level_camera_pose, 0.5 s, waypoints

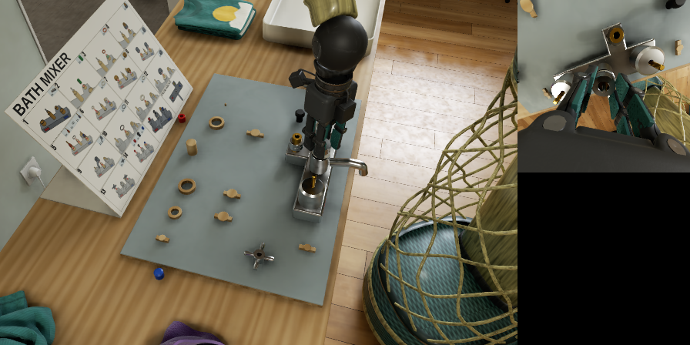R 131 664 620, 0 100 1, 79 0 62, 31. Camera 797, 0 78 63, 100 0 0
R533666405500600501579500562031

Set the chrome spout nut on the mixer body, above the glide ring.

R533666405500600501584500555044
